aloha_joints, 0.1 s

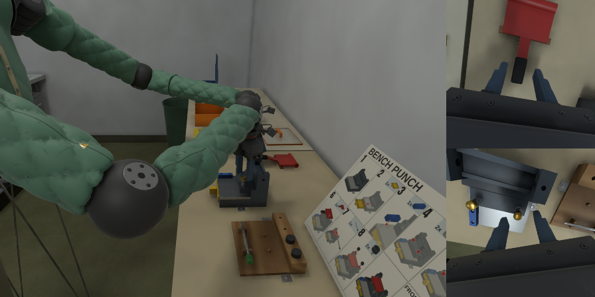R joints 60 7 -77 82 -121 93 36, 751 194 895, 1 1 -100, 56 -83 0, 44. L joints 35 54 -44 90 -131 69 34, 838 503 855, 36 4 -93, 12 -99 0, 46. Torso joints 812. Base. Camera 700 -637 1349, -2 91 -41, 100 4 3
[0.613, 0.945, -0.773, 1.578, -2.288, 1.199, 0.590, 0.42, 1.051, 0.123, -1.350, 1.432, -2.117, 1.615, 0.636, 0.40, 0.812, 0.000, 0.000, 0.000]

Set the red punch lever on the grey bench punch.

[0.603, 0.919, -0.784, 1.532, -2.306, 1.163, 0.578, 0.40, 1.058, 0.191, -1.345, 1.502, -2.095, 1.585, 0.528, 0.41, 0.811, 0.000, 0.000, 0.000]
